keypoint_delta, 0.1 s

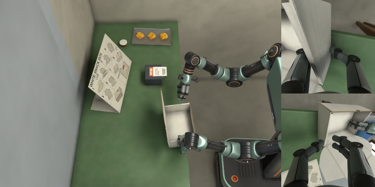R 148 1455 936, -29 78 -55, 23 -50 -83, 20, tips 0 -19 145, 12 18 146, -12 18 146. L 139 1562 674, -14 94 31, 0 31 -95, 5, tips 0 10 143, 12 -11 145, -12 -11 145. Base. Camera 2368, -5 83 55, 100 6 0

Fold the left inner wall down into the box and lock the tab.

R500500500501498496499503504t500500500i500500500m500500500 L500500500500499504500502496t500487494i500509496m500512495 B501499500
